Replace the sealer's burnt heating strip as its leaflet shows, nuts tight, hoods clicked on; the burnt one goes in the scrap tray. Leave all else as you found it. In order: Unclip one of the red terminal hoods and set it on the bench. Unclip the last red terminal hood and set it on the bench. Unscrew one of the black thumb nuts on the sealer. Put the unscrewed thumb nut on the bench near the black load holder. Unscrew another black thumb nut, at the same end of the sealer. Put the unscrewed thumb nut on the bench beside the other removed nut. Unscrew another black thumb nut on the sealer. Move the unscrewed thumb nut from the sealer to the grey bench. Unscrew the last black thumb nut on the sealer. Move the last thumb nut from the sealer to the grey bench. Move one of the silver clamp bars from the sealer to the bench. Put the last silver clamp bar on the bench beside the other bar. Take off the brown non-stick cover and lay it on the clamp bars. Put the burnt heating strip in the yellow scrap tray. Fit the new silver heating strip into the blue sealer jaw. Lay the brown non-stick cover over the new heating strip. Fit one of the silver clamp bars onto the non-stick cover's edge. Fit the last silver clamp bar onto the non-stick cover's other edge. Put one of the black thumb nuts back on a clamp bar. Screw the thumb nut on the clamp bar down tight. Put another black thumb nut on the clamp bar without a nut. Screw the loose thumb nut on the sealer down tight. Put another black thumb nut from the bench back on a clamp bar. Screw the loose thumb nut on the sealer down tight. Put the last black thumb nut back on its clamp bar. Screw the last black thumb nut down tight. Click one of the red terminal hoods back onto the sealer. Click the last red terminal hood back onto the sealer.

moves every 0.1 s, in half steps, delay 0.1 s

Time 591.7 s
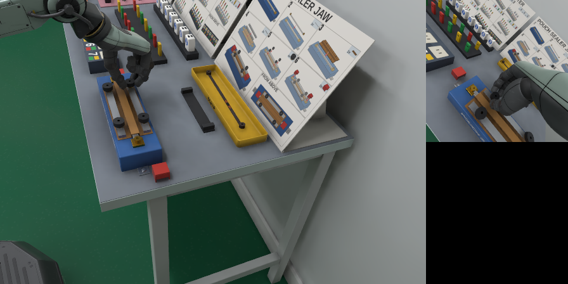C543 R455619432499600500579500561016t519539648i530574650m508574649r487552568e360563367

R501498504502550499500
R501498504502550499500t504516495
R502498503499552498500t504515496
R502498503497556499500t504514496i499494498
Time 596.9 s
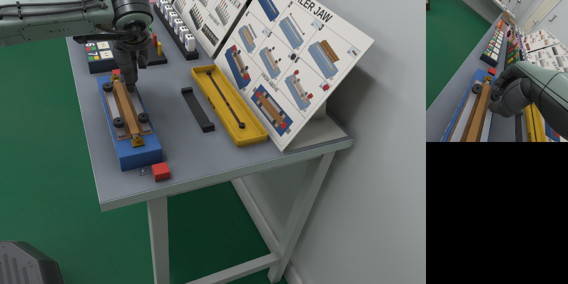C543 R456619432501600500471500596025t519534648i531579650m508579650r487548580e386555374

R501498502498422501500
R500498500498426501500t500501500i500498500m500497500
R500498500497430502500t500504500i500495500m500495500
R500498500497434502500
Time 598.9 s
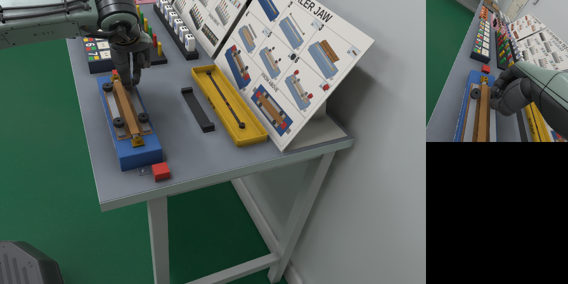C543 R455619432499600500510500599014t519540647i531575650m507572649r487550568e380558372

R497498502499568498500t502520493i498487496
R497498502499564498500
R498498501501560497500t502518494i498489496
R498498501501556497500t503516495i498490497m500492497
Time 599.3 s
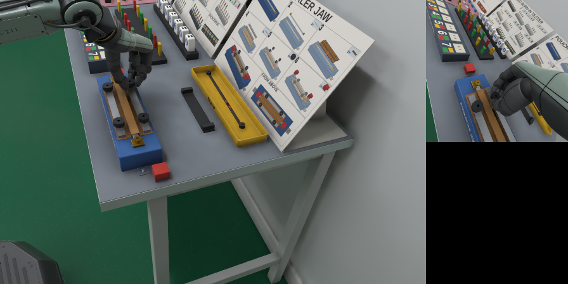C543 R455619432499600500557501582014t519540648i531574650m508572649r486552568e366562369

R498498501501554497500t502515495
R499498503500552500500t502514496i498491497m500493497
R499498503500550500500t502513496
R499498503499550498500t502512497i499492498m500494498
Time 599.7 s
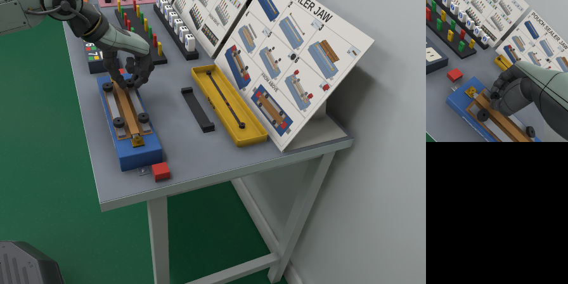C543 R455619432499600500585501552014t519539648i531574650m508572650r486552568e359563367

R499498503499550498500
R499498503499552498500
R499498503500554500500t502511497i499494498m500495498
R499498503500558500500t502508498i499495498m500496498
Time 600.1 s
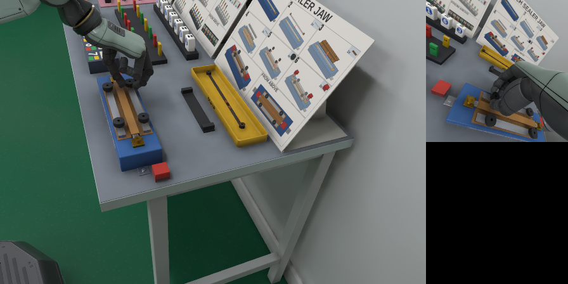C543 R455619433500600500599500515015t519539648i531574650m508572650r486552568e358563369

R499498503499562498500t502506498m500497498
R501498504497566499500t502505499i499496499m500497499
R501498504498572501500t502507498
R501498504500576500500t502511497i499494498m500495498
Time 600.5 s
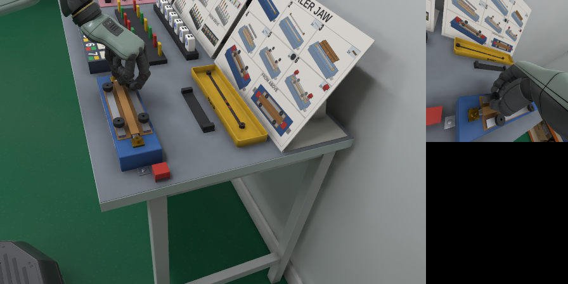C543 R455619433500600500594500466016t519538648i531574650m508572650r486552568e363561376

R501498504498578501500t502512497i499493498m500494498
R503498505498580501500t502512497i499492498
R503498505498580501500
R503498505498580501500t503511497i498493498
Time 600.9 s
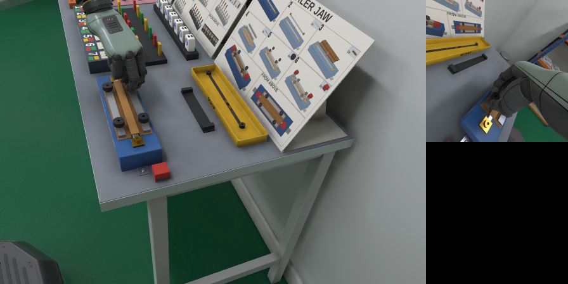C543 R455619433501600501558500418015t518539648i531574650m508572650r486552568e374556390

R504498502498576501500t503509498i498494498m500495498
R504498502501570502500t502506499i499496499m500496499
R504498502501546502500t501503499i500498499m500499499
R504496502499520503500t500500499i501500500m500501500
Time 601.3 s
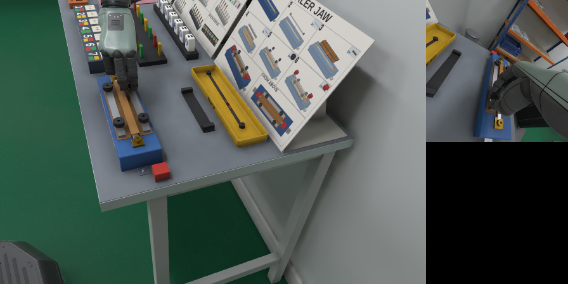C543 R455619433501600500507500400016t518539648i531574650m508573650r486552568e388545403

R502498503500508500500t500500499i500501500
R501498502500502500500t501500500i500501500
Rt501499500i500501500m500501500
Rt501497501i500503500m500502500
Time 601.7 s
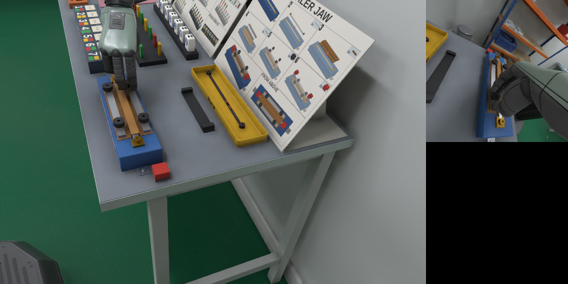C543 R455619433500600500501500400019t518537648i532576650m508574650r486552568e391542405

Rt500496500m500504499
R501500502500496500500t500497500i500503500
R500502500500470500500t500500499
R497502499500440500500t501500500m500502500r500498505
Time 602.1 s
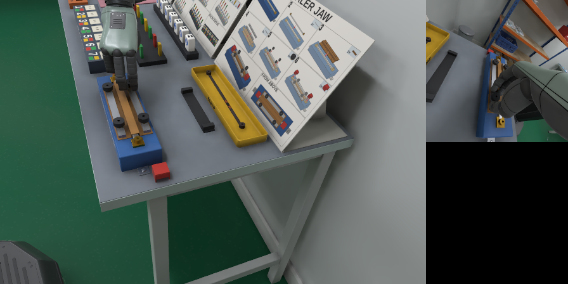C543 R456619434500600500506500400025t518534648i532579650m508578650r486552568e391542405

R496502498500424500500
R497500499499420498500
R497502499501418497500i499500500m500500501r501499504
R499502498502418499500m500499500r501499505
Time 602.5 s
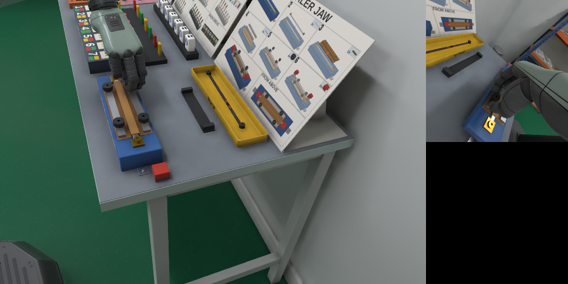C543 R455619434500600500560500420026t519534648i532579650m508580650r486550573e378553394

R499502496500422500500r501499505
R498500497501424497500t500500501i500499500r500499504
R498500497502426499500
R498500497502430499500
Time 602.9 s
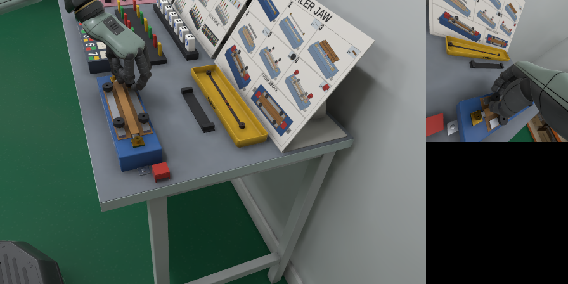C543 R455619433499600499595500468026t519534649i531579650m508579650r487549578e366560380

R499502498502436499500r500500501
R501502497502440499500
R501500497502442499500
R500500500502446499500
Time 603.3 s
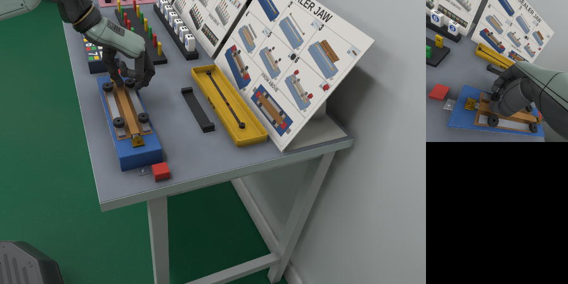C543 R455619433500600499599500517026t519534649i531578650m508579650r487548580e359563371

R500500500502450499500
R501500497502450499500
R501500497503450501500
R502500499501450502500
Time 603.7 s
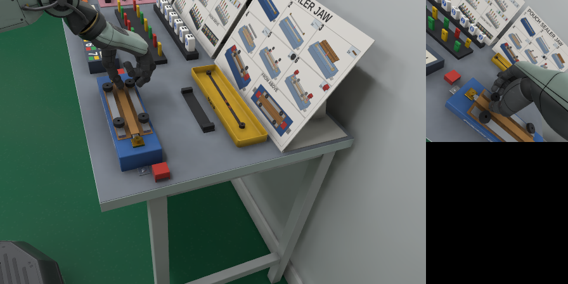C543 R455619433501600500584500554026t519534649i531578650m508579650r487548580e358563367

R502500499500448500500
R502500499500446500500
R501500497501444502500
R502500499501442502500
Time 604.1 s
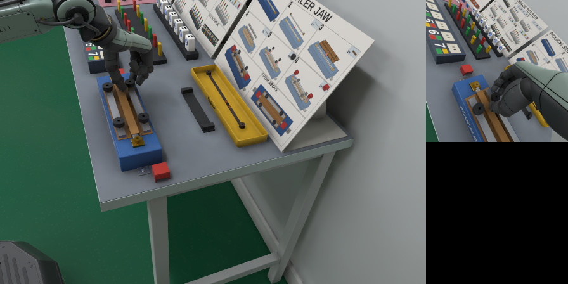C543 R455619433501600500556500583026t519534649i531578650m508579650r487548580e363562368

R502502499499436503500
R502500499498430501500
R502500499500426500500
R502500499499424503500
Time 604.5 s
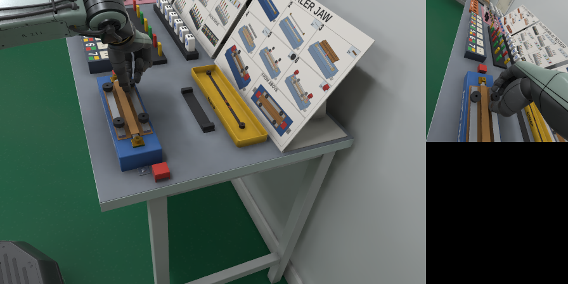C543 R455619432501600500507500600026t519534649i531578650m508579650r487548580e375559371

R503498501499420503500
R503498501499418503500
R502500499498420501500
R500500500498424501500t501502500i500498500
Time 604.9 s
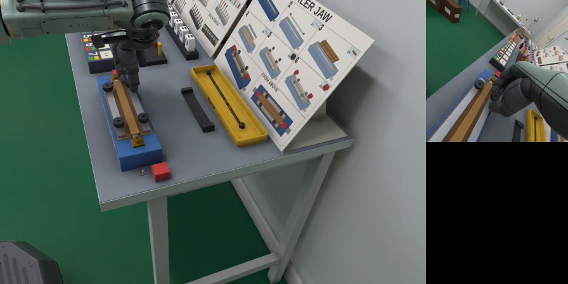C543 R456619432501600501448500586026t519534649i531578650m508579650r487548580e394551377

R498498501497428502500t501505500i500495500m500496500
R501498502497432502500m500495500
R501498502498444501500m500495500
R500498500498470501500t500504498i499497498m500500499r500500499
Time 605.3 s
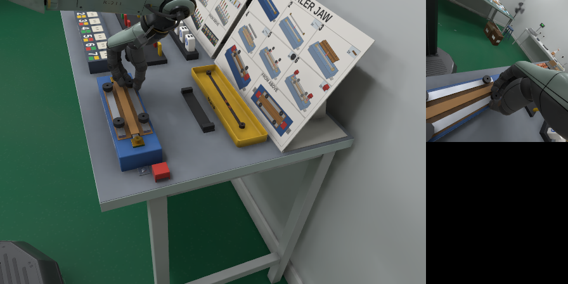C543 R456619433500600501412500547018t520538649i531576651m508575650r487548580e410537388

Rt500509497i499494498m500499498r500500497
Rt500508497i499495498r500500496
Rt501508498m500498499
Rt502514496i499492498m499494498r500500497
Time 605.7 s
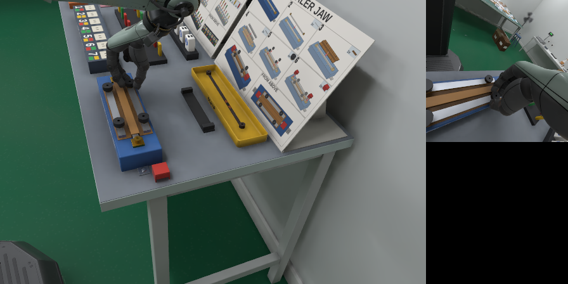C543 R456619433500600500408500540016t519540648i531575650m508575649r487549576e413533391

Rt502519494i498489497m499492497r500500497
R499498498499518498500i498490497r500500497
R499496498499544498500t502518494i498490497r500501497
R499496498500560500500t502515495m500495498r500501497
R497496499502570499500t503514496i499491498m500495499r500501497
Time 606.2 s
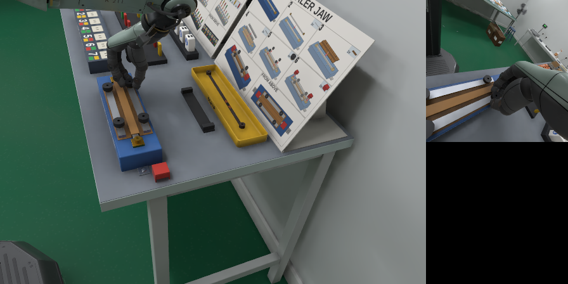C543 R456619433500600499416500554014t519541648i531574650m507574648r487549572e409538387

R497496499502576499500t503515495i499491497r500501497
R497498499502580499500t503516495m500494498
R497498499502582499500t503514496i498492497m500495498r500501498
R497498499502580499500t503511497i498494498m500497499r500502499
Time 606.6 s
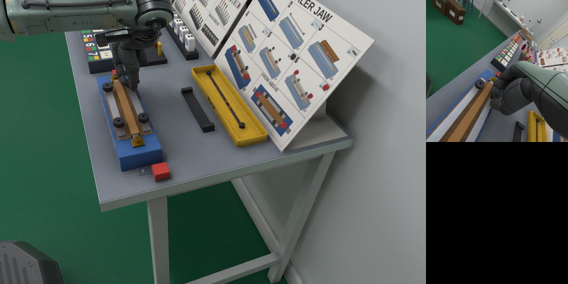C543 R456619432500600499459500591014t518540648i531573650m508573649r487550569e393551377

R498498501502578499500t503510497
R498496501501576497500t503509498i499495499m500498499
R498496501499572498500t503508498
R498498501499566498500
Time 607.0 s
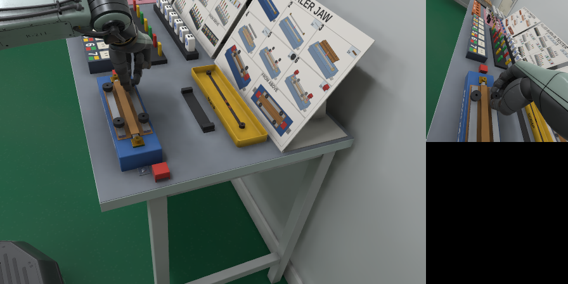C543 R455619432499600500519500598015t519540648i531574650m508574649r487552568e375560371

R499498503501562497500t503507498m500498499
R499498503501558497500t502506498i499496498m500499499
R499498503501556497500t502505499m500499500r500499500
R499498503499552498500i499496499
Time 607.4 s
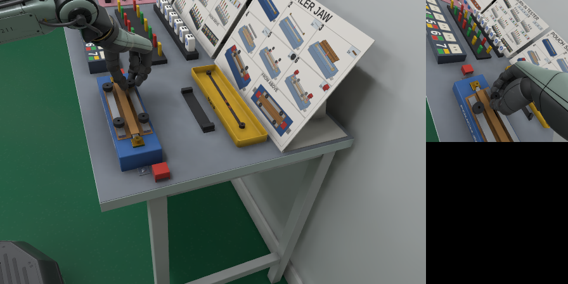C543 R455619432499600500563500578015t519539648i531574650m508574649r487552568e363562368

R499496503499550498500t503509498i499494499m500498500r500499501
R499498503499550498500t503514496i499492498m500495498
R501498502499550498500t503512497i499493498m500496498
R501498502499550498500t503510498m500497499r500501499
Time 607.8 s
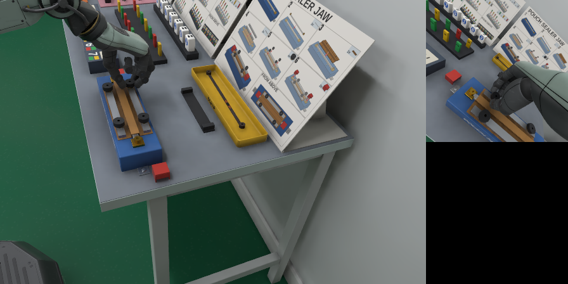C543 R455619433499600500588500547015t519540648i531574650m508574649r487551568e358563367

R501498502499552498500t502507498i499495498m500498499
R501498502499554498500t502506499i499496499m500499500
R502498503498558501500t502504499r500499502
R502498503498562501500t502504499i499497499m501500500r500498503
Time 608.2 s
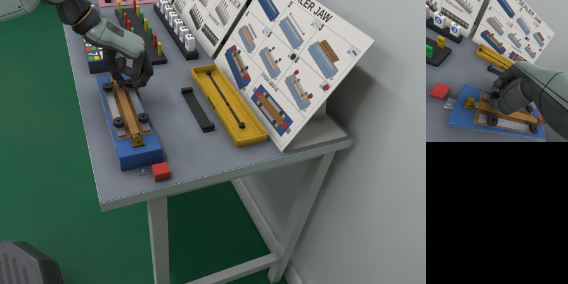C543 R455619433500600501600500508015t519540649i531574650m508574649r487552568e359563370

R502498503497566499500t502503499i499497499r500498504
R502498503497572499500r500499504
R502498503498574501500t502503499i499498499r500499504
R502498503498576501500r500499504
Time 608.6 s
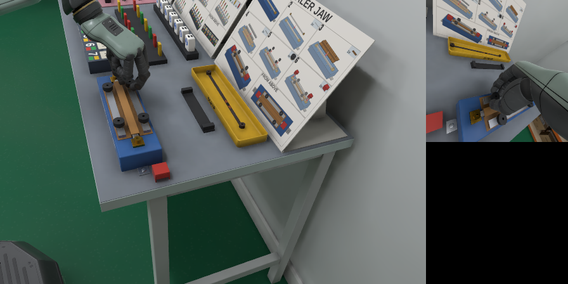C543 R455619433500600501590500457016t519538649i531573650m508575650r487550572e366560380

R502498503498580501500t502505499
R501498502498580501500t502508498i499496499m500497499r500500499
R503498501498580501500t503511497i499494499m499495498r500500497
R503498501499576503500t503512497
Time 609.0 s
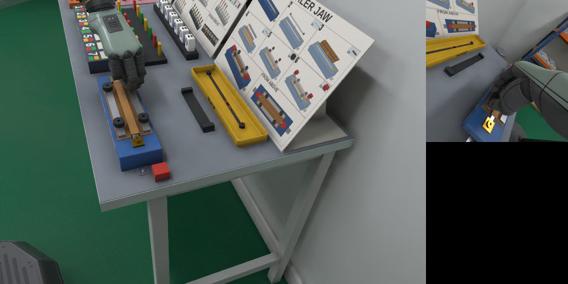C543 R455619433501600501550500413016t519539649i531574650m509575650r487549575e378553394

R503498501499568503500t502508498i499495499m500496499r500500498
R503498501498544504500t501502500i500499500m501499500r500500501
R502498499499518503500t500499500i500501499m501501500r500500502
Rt500499500
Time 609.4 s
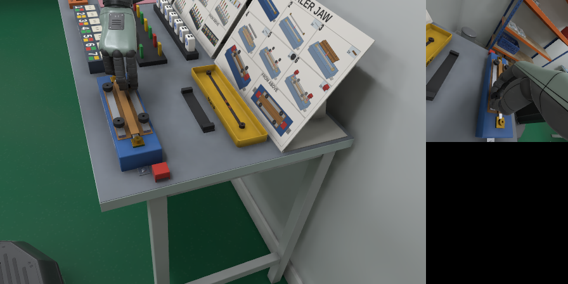C543 R455619434501600500504500400015t519540649i531574651m508575650r487549572e390543405

R500498500t500499500i500502500m500501500
R500498500499500503500t501499500m500502500
Rt501497500i500504500m500504500
Rt501497500
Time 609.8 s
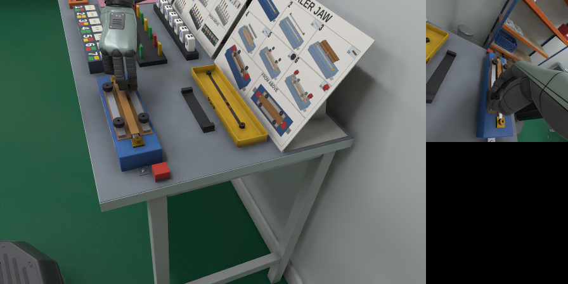C543 R455619433500600500501500400020t519537649i531576650m509577650r487549574e391542405

Rt500497500m500502500r500500501
R500500500500494500500m500499500r500500503
R500502500500466500500r500500504
R498504501500436500500r500500504
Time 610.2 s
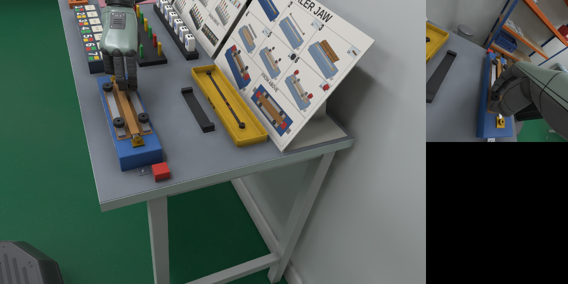C543 R456619433500600500503500400026t519534649i531579650m509580650r487549575e391542405

R496502498500424500500
R496500498501420497500
R497500499501418497500
R499500498500420500500
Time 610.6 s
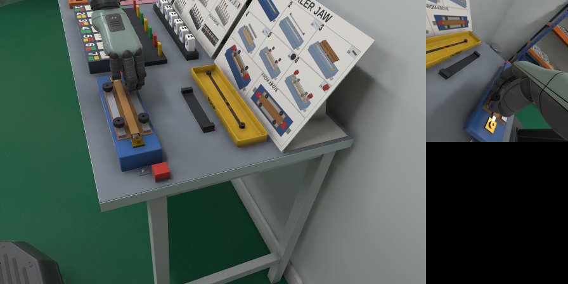C543 R455619434499600500555500416025t519534649i531579650m509578650r487549579e377553394

R501502497502422499500
R499502498501422497500
R498500497501426497500
R498500497502432499500
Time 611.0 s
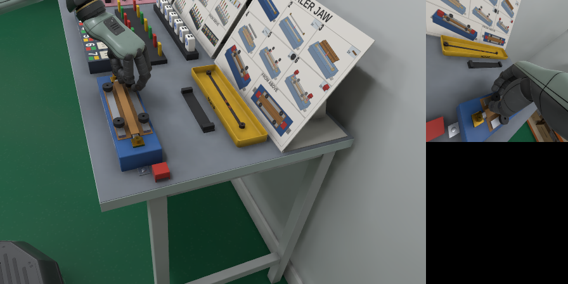C543 R455619433499600499593500463025t519534649i531579650m509578650r487549579e366560379

R499500498502436499500
R501500497502440499500
R501500497502444499500
R502500499502446499500
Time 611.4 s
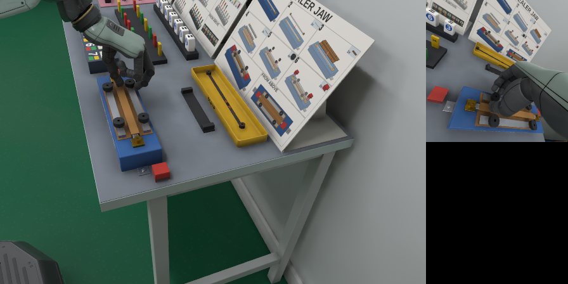C543 R455619433500600499599500512025t519534649i531579650m509578650r487549579e359563370

R501500497503448501500
R501500497503450501500
R502500499502450499500
R500500500500450500500
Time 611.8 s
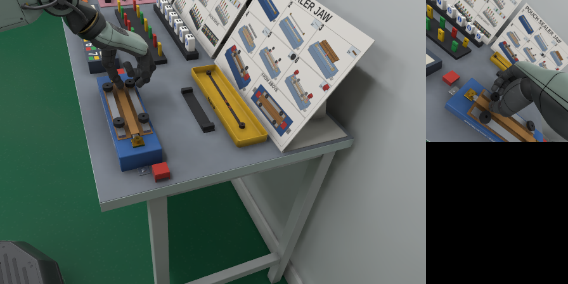C543 R455619433500600500586500551025t519534649i531579650m509578650r487549579e359563367

R500500500501448502500
R502500499501448502500
R503500498500444500500
R502500499500440500500
